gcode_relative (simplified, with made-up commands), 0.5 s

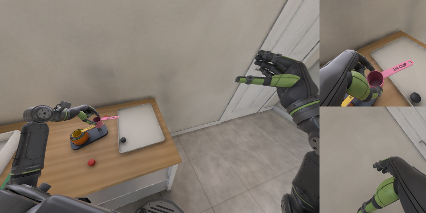R 455 -162 499, 58 81 -2, 77 -54 35, 96, tips 15 -12 123, 21 106 124, 4 106 125, -13 107 122, -28 104 102. L 406 461 163, 17 -46 -87, -95 -31 -2, 25, tips 15 -19 124, 15 -73 125, 6 -45 63, -10 -43 56, -22 -41 51. Base. Camera 102 21 620, 72 17 -67, 23 -97 0

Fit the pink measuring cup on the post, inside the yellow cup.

T1 G91 G1 X-0.6 Y0.2 Z0.2
T2 G91 G1 X-60.9 Y105.1 Z-4.0 A-0.3 B-0.3 C27.6 S9.7
